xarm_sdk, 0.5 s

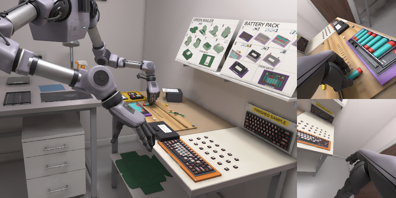R 419 -479 216, 0 0 -100, 100 0 0, 96, tips 15 -12 123, 26 105 124, 5 106 125, -16 106 122, -40 102 103. L 401 428 39, -8 13 -99, -47 87 15, 19, tips 15 -30 125, 22 -64 126, 5 -64 125, -11 -40 66, -27 -38 60. Base. Camera 517 -1169 593, -7 95 -32, 99 10 6
right.set_servo_cartesian([419.1, -478.8, 215.5, 180.0, 0.0, 90.0])
right.set_gripper_position(850)
right.move_thumb(15.0, -12.1, 123.1)
right.move_index(25.9, 105.4, 124.4)
right.move_middle(5.0, 106.3, 125.3)
right.move_ring(-16.1, 106.2, 121.7)
right.move_little(-39.7, 102.0, 103.2)
left.set_servo_cartesian([400.7, 427.8, 39.1, 171.5, -0.4, -151.6])
left.set_gripper_position(173)
left.move_thumb(15.5, -29.6, 124.8)
left.move_index(22.0, -64.1, 125.7)
left.move_middle(5.0, -64.1, 124.9)
left.move_ring(-11.3, -40.0, 66.3)
left.move_little(-27.0, -37.6, 59.5)
base.move(0.0, 0.0, 0.0)

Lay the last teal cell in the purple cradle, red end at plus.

right.set_servo_cartesian([419.0, -479.3, 215.6, 180.0, 0.0, 90.0])
right.move_thumb(15.0, -12.0, 123.1)
left.set_servo_cartesian([399.3, 426.6, 25.4, 171.5, -0.3, -151.6])
left.set_gripper_position(174)
left.move_thumb(15.6, -29.5, 124.8)
left.move_index(22.0, -64.5, 125.7)
left.move_middle(5.0, -64.3, 125.0)
left.move_ring(-11.5, -39.9, 65.5)
left.move_little(-27.3, -37.5, 59.6)
base.move(-0.1, 0.0, 0.0)
